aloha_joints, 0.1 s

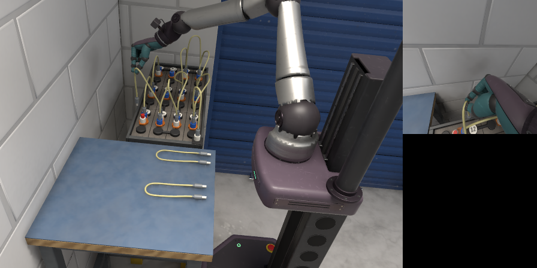R joints 77 48 50 83 2 29 -10, 575 -329 216, 25 43 -87, 87 -50 0, 0, tips 15 36 125, 17 52 126, 7 45 63, -10 43 56, -22 42 51. Torso joints 716. Base. Camera 332 763 792, -2 -79 -61, -100 -5 9
[1.344, 0.832, 0.865, 1.448, 0.029, 0.509, -0.177, 0.00, 0.015, 0.036, 0.125, 0.017, 0.052, 0.126, 0.007, 0.045, 0.063, -0.010, 0.043, 0.056, -0.022, 0.042, 0.051, 0.716, 0.000, 0.000, 0.000]

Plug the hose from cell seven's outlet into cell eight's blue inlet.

[1.351, 0.777, 0.874, 1.533, 0.048, 0.460, -0.149, 0.00, 0.016, 0.056, 0.119, 0.019, 0.035, 0.120, 0.007, 0.045, 0.063, -0.010, 0.044, 0.056, -0.021, 0.042, 0.051, 0.716, 0.000, 0.000, 0.000]
